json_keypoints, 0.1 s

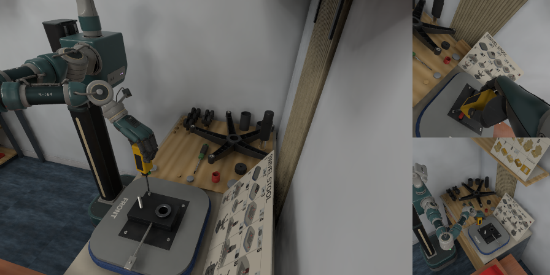R 409 -340 964, 1 -9 -100, 100 0 1, 34, tips 26 23 124, 20 74 126, 4 71 126, -13 68 121, -28 87 110. Base. Camera 741 -842 1429, -20 80 -57, 97 25 2
{"arm": {"points": [407.9, -329.0, 1083.1, 381.9, -340.2, 963.4, 435.8, -340.0, 963.8], "thumb": [26.4, 23.3, 124.1], "index": [20.3, 73.5, 125.8], "middle": [4.0, 71.1, 125.7], "ring": [-12.8, 68.1, 120.6], "little": [-27.6, 87.4, 109.8]}, "base": [0.0, 0.0, 0.000]}

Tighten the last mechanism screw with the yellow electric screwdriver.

{"arm": {"points": [408.3, -329.8, 1079.6, 390.2, -341.3, 960.0, 429.3, -341.5, 960.4], "thumb": [24.2, 60.2, 109.2], "index": [20.3, 49.9, 118.9], "middle": [4.8, 60.0, 122.1], "ring": [-12.5, 65.1, 119.8], "little": [-27.5, 87.5, 110.1]}, "base": [-0.1, -0.2, 0.000]}
